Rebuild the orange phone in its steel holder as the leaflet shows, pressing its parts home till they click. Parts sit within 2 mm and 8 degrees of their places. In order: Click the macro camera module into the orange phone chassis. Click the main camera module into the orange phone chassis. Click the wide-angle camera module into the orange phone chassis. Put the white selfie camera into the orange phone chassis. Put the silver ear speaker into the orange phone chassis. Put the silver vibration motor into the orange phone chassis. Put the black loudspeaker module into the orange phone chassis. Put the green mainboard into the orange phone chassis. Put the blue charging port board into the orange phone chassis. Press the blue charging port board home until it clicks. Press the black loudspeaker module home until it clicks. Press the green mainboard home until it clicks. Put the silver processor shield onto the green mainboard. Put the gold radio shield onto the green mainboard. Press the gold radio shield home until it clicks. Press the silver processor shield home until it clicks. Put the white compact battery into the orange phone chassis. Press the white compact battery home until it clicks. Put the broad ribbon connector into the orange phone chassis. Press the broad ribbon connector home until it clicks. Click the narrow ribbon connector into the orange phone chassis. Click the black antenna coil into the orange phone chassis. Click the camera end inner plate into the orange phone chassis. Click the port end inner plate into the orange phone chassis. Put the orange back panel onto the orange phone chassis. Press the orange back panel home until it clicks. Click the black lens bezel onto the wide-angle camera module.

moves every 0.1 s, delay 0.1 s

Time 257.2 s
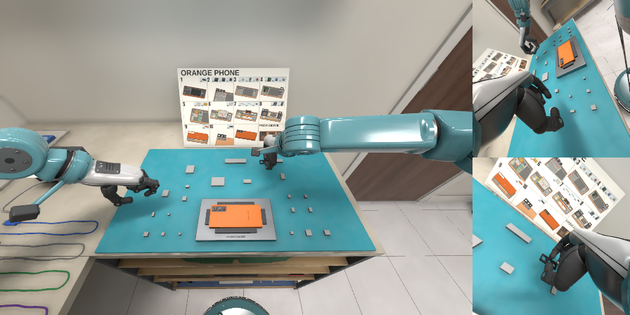C546 R523597338491600501501500600003t518533607i519559608m506543567e598536293 L439592304500600500409500457014t517473606i518433608m506457574e366535246 E500546

R462500463
R463501463e465500514
R463500463500501500500e460499514
R462500463e457502512
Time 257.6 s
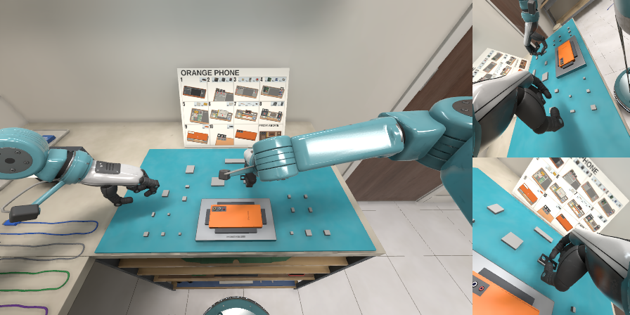C546 R507597323491600500502500600003t518533607i519559608m506543567e586537299 L439592304500600500409500457014t517473606i518433608m506457574e366535246 E500546

R463501464e455505509
R467507468e458508506
R474515474499501500500e464513503
R483520483e475515501
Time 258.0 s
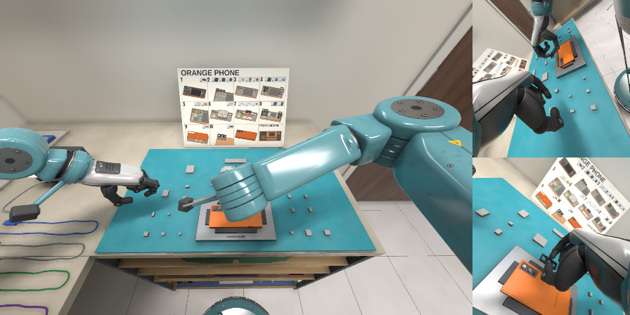C546 R492599308491600500503500600003t518533607i519559608m506543567e567539304 L439592304500600500409500457014t517473606i518433608m506457574e366535246 E500546

R491520490e486513500
R496513496
hold
hold
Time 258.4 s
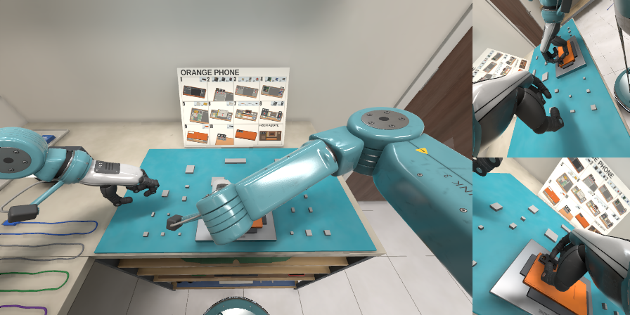C546 R489606305491600500504501600003t518533607i519559608m506543567e560544304 L439591304500600500409500457014t517473606i518433608m506457574e366535246 E500546

hold
R501503501500501500500
R501505501
R501504500501501500500
hold
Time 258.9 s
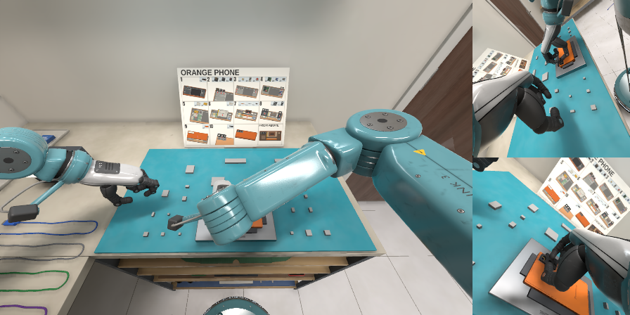C546 R489607305491600500505500600003t518533607i519559608m506543567e560545304 L439591304500600500409500457014t517473606i518433608m506457574e366535246 E500546

hold
hold
hold
Rt500501499i500498499
